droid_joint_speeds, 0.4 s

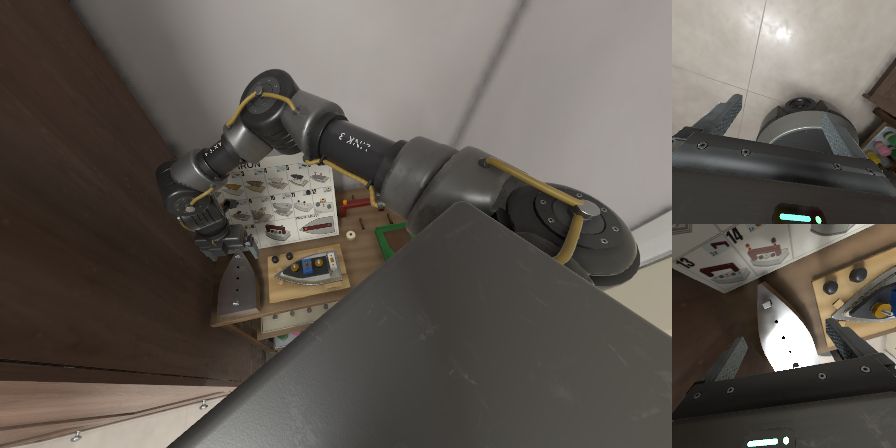R joints 90 -3 -121 75 -60 8 26, 537 -27 916, -1 0 -100, -59 -80 1, 110. L joints 0 4 129 37 3 -41 118, -58 452 487, 0 0 -100, 93 -36 0, 110. Torso joints 842. Base. Head -40 55. Camera 106 -46 1527, 44 -37 -82, -64 -77 0

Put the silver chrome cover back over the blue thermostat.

[-0.06, -0.10, -0.08, -0.19, 0.06, 0.05, -0.26, 0.00, 0.00, 0.01, 0.00, -0.02, 0.00, 0.01, 0.00, 0.00, 0.000, 0.000, 0.000, 0.000, 0.00, 0.00]
